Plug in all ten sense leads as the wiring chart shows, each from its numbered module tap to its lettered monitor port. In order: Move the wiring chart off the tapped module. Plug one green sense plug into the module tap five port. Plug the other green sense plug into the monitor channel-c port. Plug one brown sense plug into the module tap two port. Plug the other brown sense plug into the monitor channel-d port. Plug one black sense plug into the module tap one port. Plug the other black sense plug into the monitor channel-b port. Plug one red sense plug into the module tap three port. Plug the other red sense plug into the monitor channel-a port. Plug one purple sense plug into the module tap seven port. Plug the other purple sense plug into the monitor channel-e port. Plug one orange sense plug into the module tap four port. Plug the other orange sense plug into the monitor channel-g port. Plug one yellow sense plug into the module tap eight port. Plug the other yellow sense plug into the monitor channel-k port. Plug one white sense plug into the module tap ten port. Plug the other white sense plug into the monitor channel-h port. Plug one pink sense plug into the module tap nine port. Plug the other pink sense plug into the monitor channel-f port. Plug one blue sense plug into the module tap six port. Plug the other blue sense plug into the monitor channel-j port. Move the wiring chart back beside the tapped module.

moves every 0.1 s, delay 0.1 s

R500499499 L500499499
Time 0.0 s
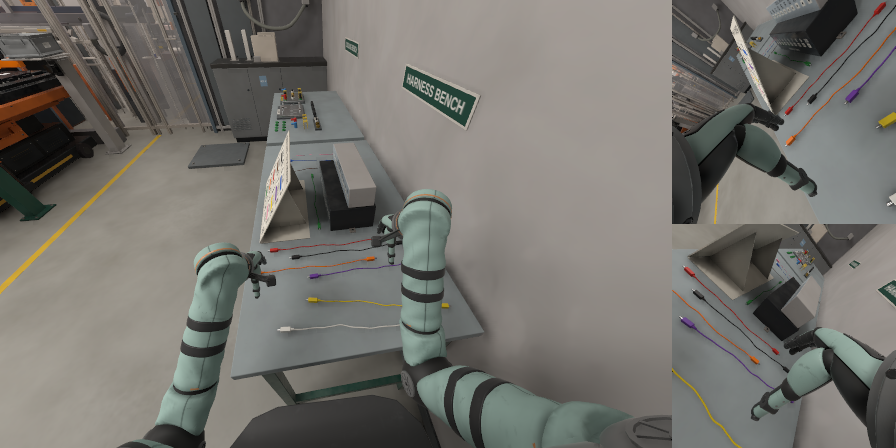C544 R531606341500600500489500599080t513490603i518589604m503590605e542619274 L450627331500600500511500401081t513510603i518411604m503410605e436626250 E494542

R501498500
R501495504502497498500
R502492511504492496500e521497513
R504489519506487493500e534494521
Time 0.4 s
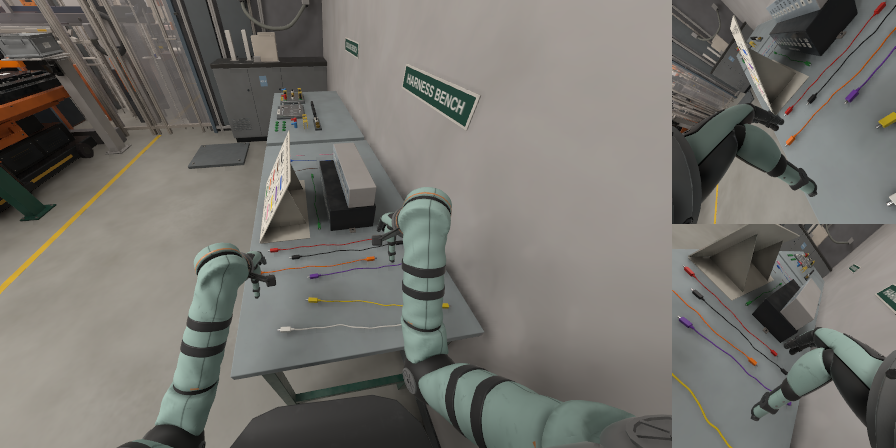C544 R532604346505600504481497598080t513490603i518589604m503590605e546618277 L450627331500600500511500401081t513510603i518411604m503410605e436626250 E494542

R508485525507484491500e544488526 L501498499
R512482528507482489500e552481529
R518479529507481487500e559473530
R525476528506482487500e562465528
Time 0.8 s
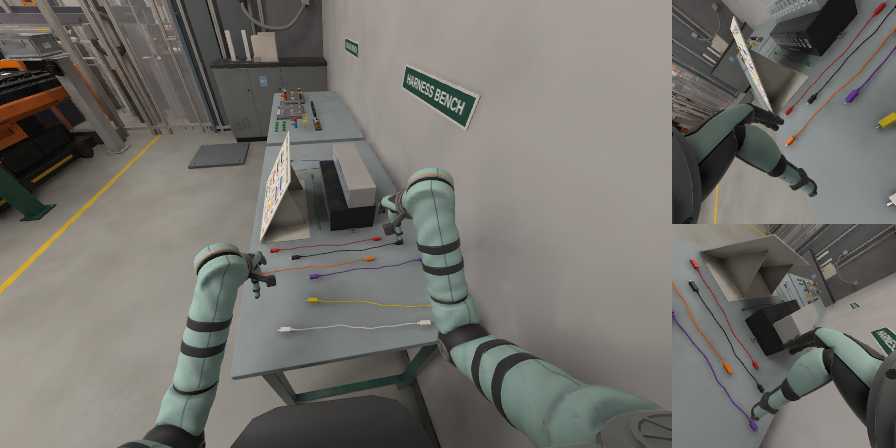C544 R539596359521596517454494589080t513490603i518589604m503590605e567610290 L450627331500600500511500401081t513510603i518411604m503410605e436626250 E494542

R531473526504485489500e561458523
R536470523503488490500e556453516
R538469518503491491500e550453509
R536470513502494494500e541457503
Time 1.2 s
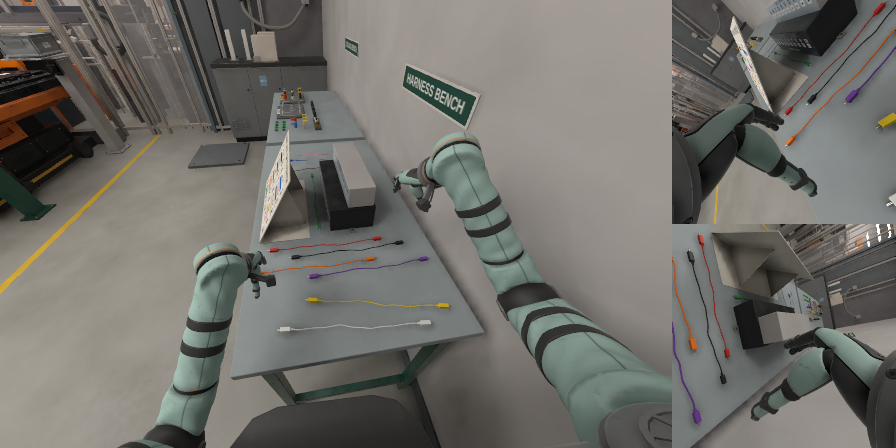C544 R552586368531592525440498580080t513490603i518589604m503590605e592590297 L450627331500600500511500401081t513510603i518411604m503410605e436626250 E494542

R530474509501496496500e531465500
R500498499500500500500
hold
hold
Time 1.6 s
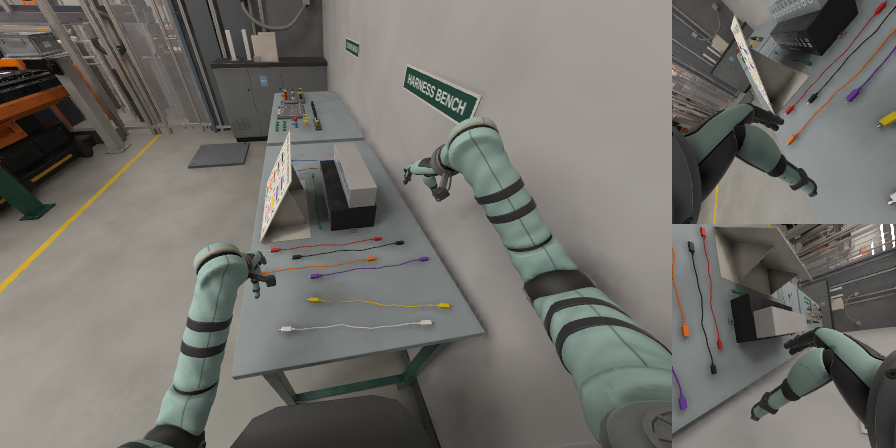C544 R555584369532592525439500579080t513490603i518589604m503590605e595586298 L450627331500600500511500401081t513510603i518411604m503410605e436626250 E494542

hold
hold
hold
Re490509501
Re477519502
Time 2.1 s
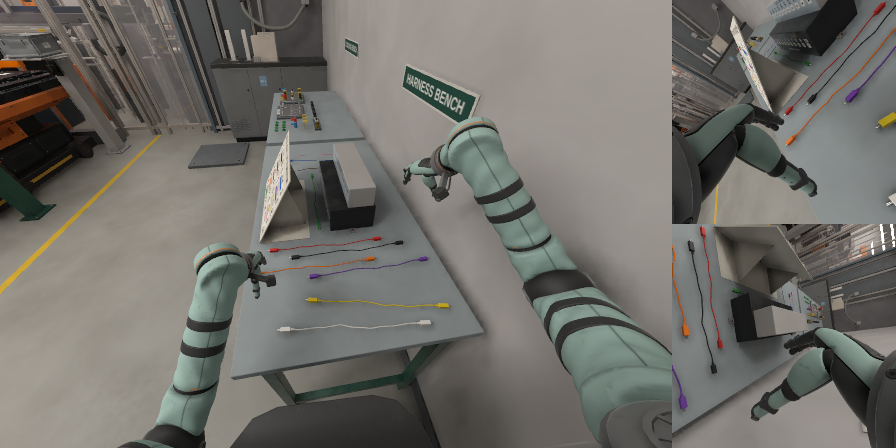C544 R555584369531592525439499579080t513490603i518589604m503590605e593588298 L450627331500600500511500401081t513510603i518411604m503410605e436626250 E494542

Re468522502 L500499499
Re464521502
Re463518502
Re474511502
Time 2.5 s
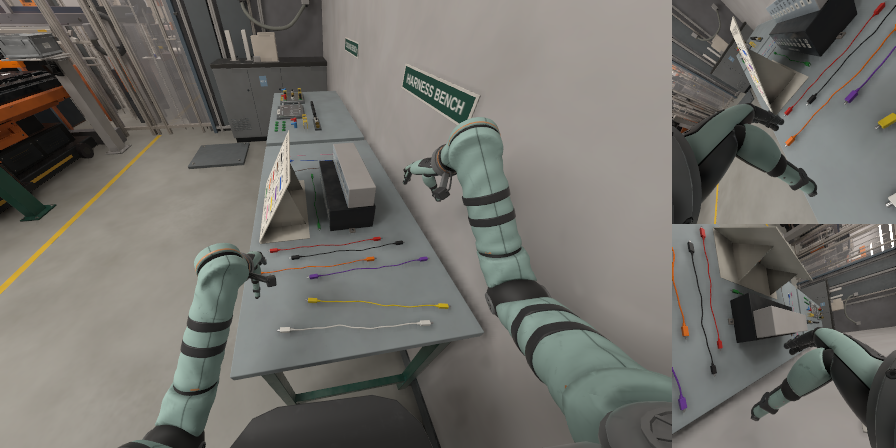C544 R555584369531592525439499579080t513490603i518589604m503590605e578597299 L450627331500600500511500401081t513510603i518411604m503410605e436626250 E494542

hold
R500499498
hold
hold
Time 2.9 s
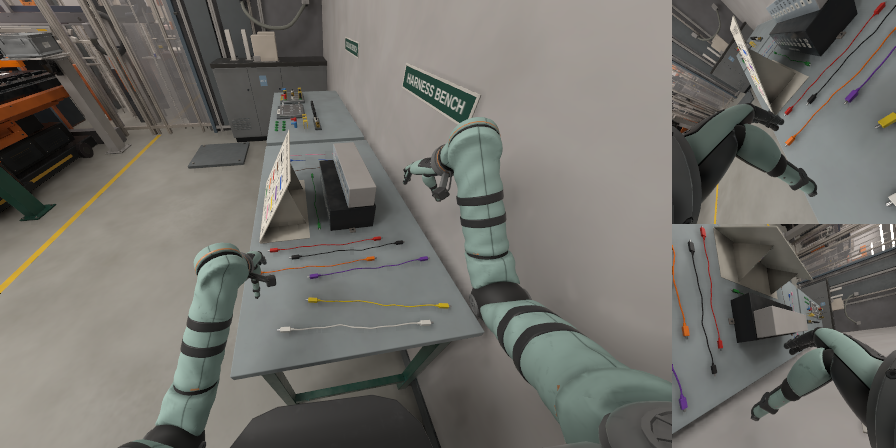C544 R555584369531592525439499579080t513490603i518589604m503590605e576598299 L450627331500600500511500401081t513510603i518411604m503410605e436626250 E494542

hold
R499498499 L503495502501501499500
L512486509503502497500e494494513
L525475517506504494500e486488526
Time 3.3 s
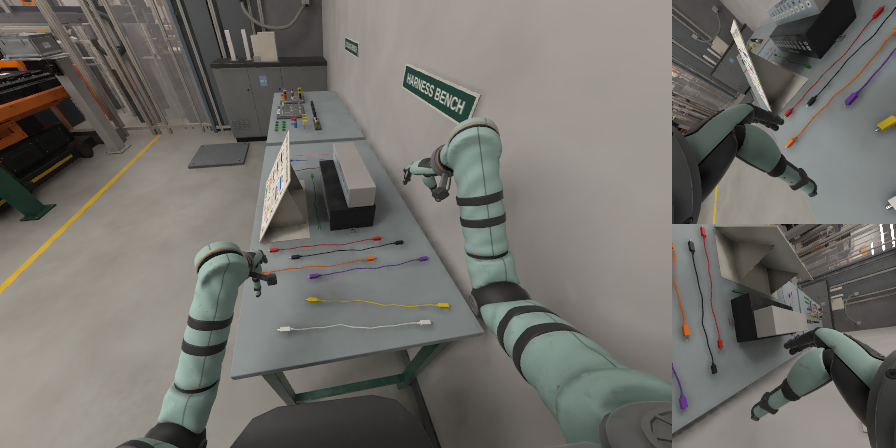C544 R555584369531592525439499579080t513490603i518589604m503590605e576598299 L453625333502600502509502400081t513510603i518411604m503410605e435625253 E494542

L537463523507506491500e482481538
L545454524506508489500e479471549
L549447521505508488500e477460554
L548446515503506488500e476449555
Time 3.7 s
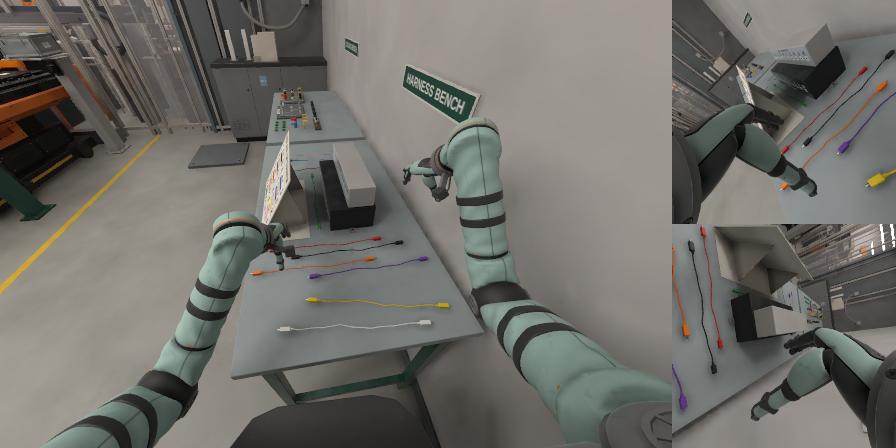C544 R555584369531592525439499579080t513490603i518589604m503590605e576598299 L472606343517598510500510401081t513510603i518411604m503410605e427612273 E494542

L542447510499504489500e477440552
L532450505496501491500e480434545
L522454502495497493500e483434536
L513459501495494494500e487438526
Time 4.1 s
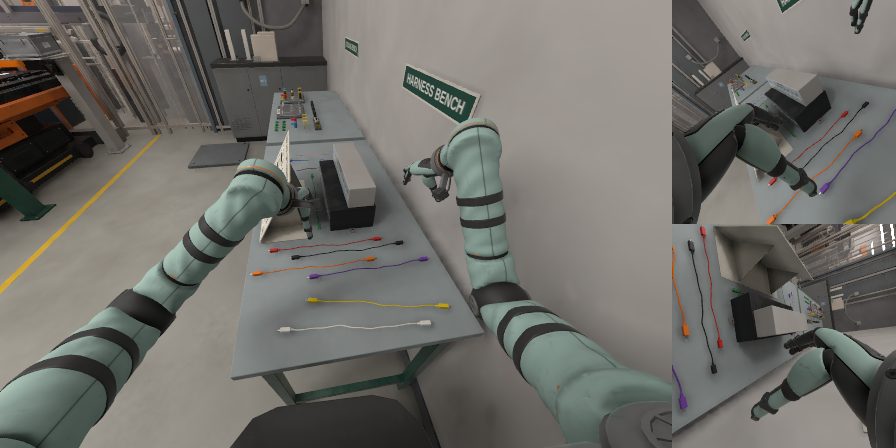C544 R555584369531592525439499579080t513490603i518589604m503590605e576598298 L488585347529596506500506400081t513510603i518411604m503410605e418584293 E494542

L507465501495493494500e490447517
L502472500496493496500e493460510
L500483499498496498500e497476505
L500492499499498499500
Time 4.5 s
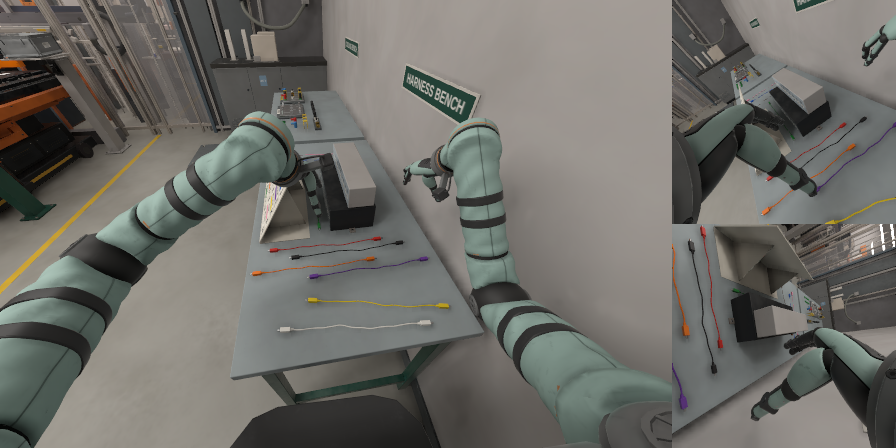C544 R555584369531592525439499579080t513490603i518589604m503590605e576598299 L490573348533594504510500401081t513510603i518411604m503410605e415566298 E494542

L499497499
L499498499
hold
hold
hold
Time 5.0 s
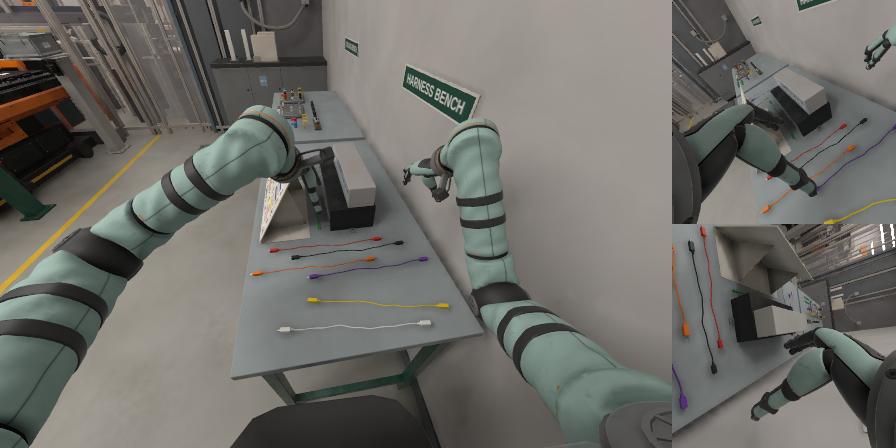C544 R555584369531592525439499579080t513490603i518589604m503590605e576598298 L490573348534594503511500401081t513510603i518411604m503410605e415565298 E494542

hold
L499497497
hold
L499498498
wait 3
B498503496
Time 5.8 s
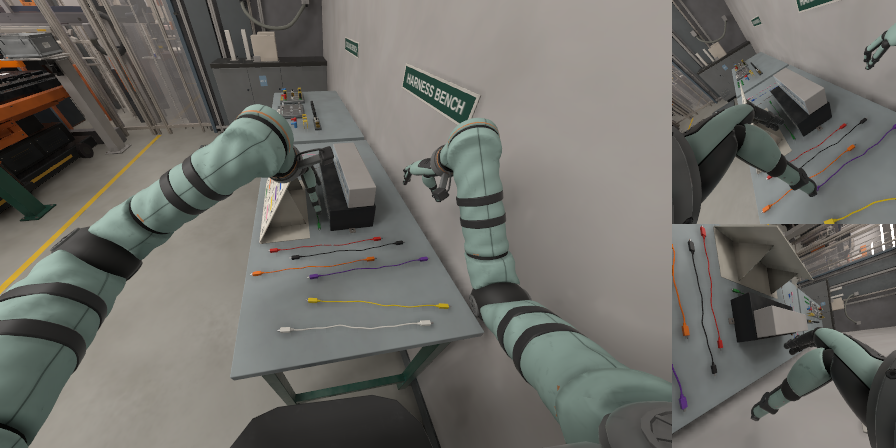C544 R555584369531592525439499579080t513490603i518589604m503590605e576598298 L490573347534594503511500401081t513510603i518411604m503410605e415565298 E494542

B496507490
B493512483
B491517476
B488521470
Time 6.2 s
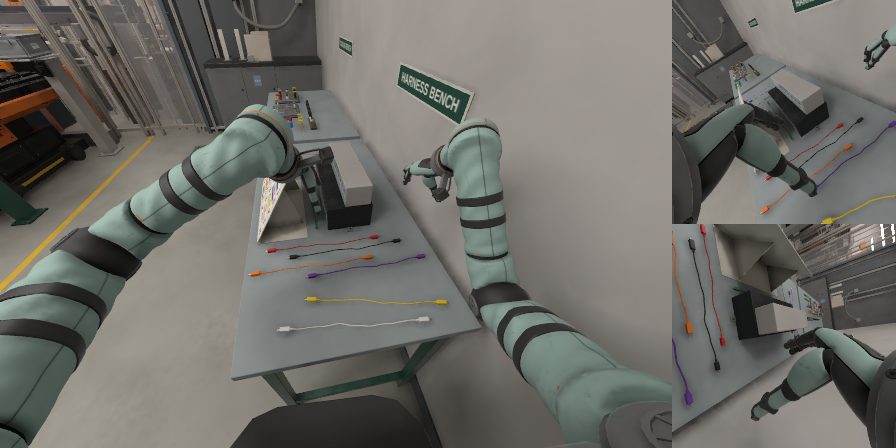C544 R555584369531592525439499579080t513490603i518589604m503590605e574598296 L489573347533594503511500401081t513510603i518411604m503410605e413565297 E494542

B486525464
B484530457
B482534451
B480537446
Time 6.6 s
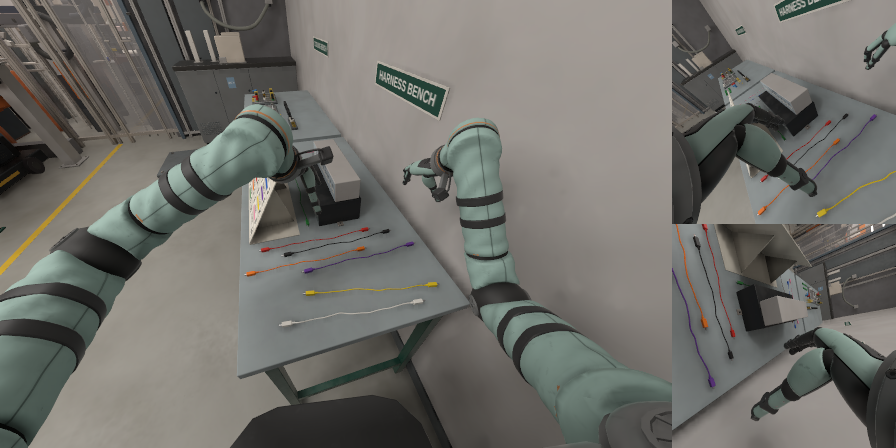C544 R555584369531592525439499579080t513490603i518589604m503590605e575598295 L489573347534594503511500401081t513510603i518411604m503410605e414565298 E494542

B478541441
B476545437
B475548432
B474550429
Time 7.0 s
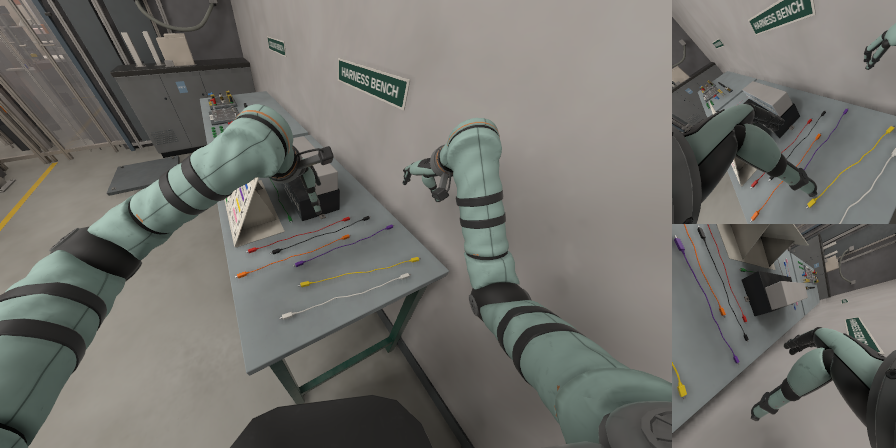C544 R555584369531592525439499579080t513490603i518589604m503590605e574598294 L489573347533594503511500401081t513510603i518411604m503410605e413565298 E494542

B473552425
B473554423
B472556421
B471557419
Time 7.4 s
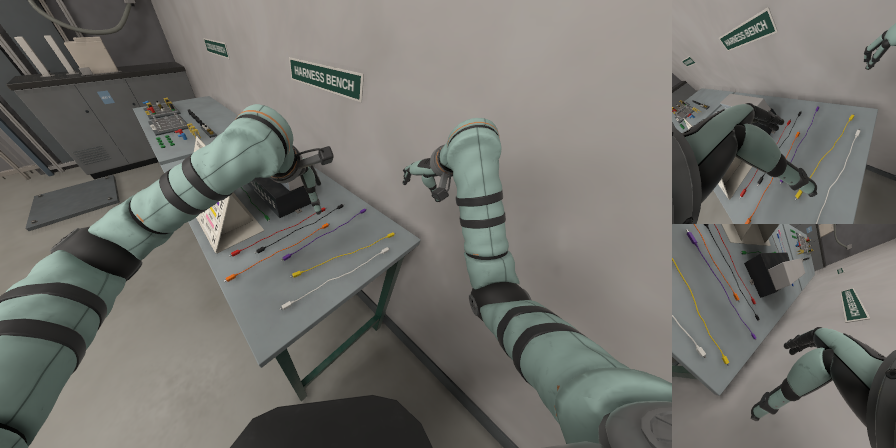C544 R555584369531592525439499579080t513490603i518589604m503590605e574598294 L489573348534594503511500401081t513510603i518411604m503410605e413565299 E494542

B471558418
B471558418
B471558418
B471557419
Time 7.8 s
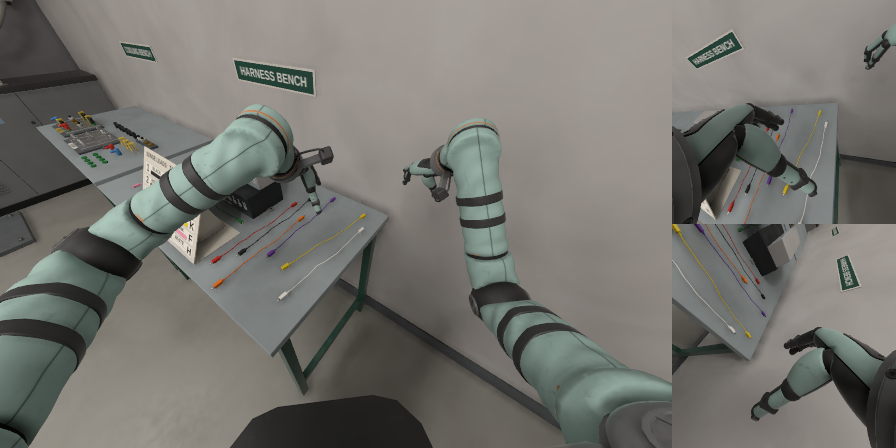C544 R555584370531592525439499579080t513490603i518589604m503590605e575598299 L489573348534594504511500401081t513510603i518411604m503410605e414565299 E494542

B471557421
B472555423
B473553425
B474551428
